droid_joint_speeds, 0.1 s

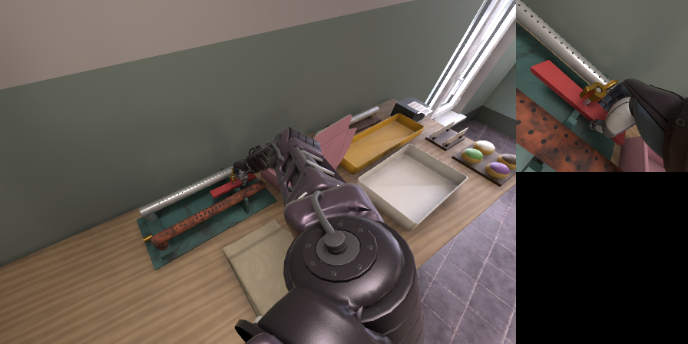R joints 61 52 -130 37 27 14 103, 495 -502 84, 2 9 -100, 96 -27 0, 23, tips 13 20 104, 15 56 105, 3 55 105, -11 55 102, -23 51 92. Torso joints 935. Base. Head -54 48. Camera 97 -68 773, 40 -55 -74, -81 -59 0

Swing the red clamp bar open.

[-0.01, -0.02, -0.01, -0.03, 0.00, 0.01, 0.02, 0.89, 0.000, 0.000, 0.000, 0.000, 0.000, 0.000, 0.000, 0.000, 0.000, 0.000, 0.000, 0.000, 0.000, 0.000, 0.000, 0.000, 0.000, 0.000, 0.00, 0.00, 0.00]
